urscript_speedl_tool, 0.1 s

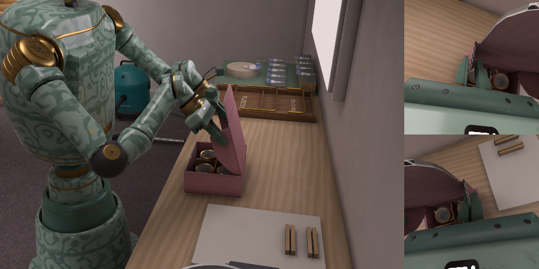R 62 539 1014, 66 73 -17, -26 1 -97, 2. L 93 545 1185, 71 70 -8, -10 -1 -99, 14. Base. Camera 726, 0 46 89, 100 0 0

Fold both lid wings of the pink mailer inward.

speedl(in_tool([-0.060, 0.001, -0.019, 0.06, 0.44, 0.06]), a=5) # right
rq_move(255) # right
speedl(in_tool([-0.075, -0.004, -0.010, -0.02, 0.65, -0.02]), a=5) # left
rq_move(223) # left
set_base([0.000, 0.000, 0.00])
